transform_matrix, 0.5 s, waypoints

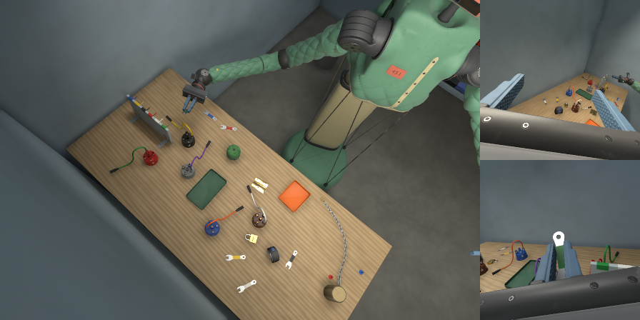R 427 -853 1056, 100 -3 4, -4 -100 9, 13. L 843 262 1396, 28 -96 -7, -96 -27 -6, 110. Camera 1075 -485 2239, -38 -4 -93, -30 95 8
right matrix: -0.040 -0.037 0.999 0.427 0.093 -0.995 -0.034 -0.853 0.995 0.091 0.043 1.056; gripper: 0.013
left matrix: -0.042 -0.960 0.277 0.843 -0.087 -0.273 -0.958 0.262 0.995 -0.064 -0.072 1.396; gripper: 0.110

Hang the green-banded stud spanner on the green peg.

right matrix: -0.228 -0.163 0.960 0.421 0.043 -0.987 -0.157 -0.918 0.973 0.005 0.232 0.952; gripper: 0.000
left matrix: -0.043 -0.960 0.277 0.843 -0.085 -0.273 -0.958 0.262 0.995 -0.065 -0.070 1.396
